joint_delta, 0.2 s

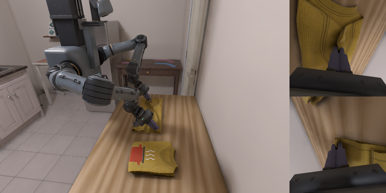R joints 101 38 -125 124 -51 -52 75, 511 -177 32, 71 0 -71, -71 0 -71, 4. L joints 107 26 -123 131 -68 -39 103, 439 135 45, 57 0 -82, 82 0 57, 4. Torso joints 491. Base. Camera 543 -886 624, -12 87 -47, 99 13 -2

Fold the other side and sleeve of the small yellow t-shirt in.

R497499498508496485508501 L499494498504492493513502
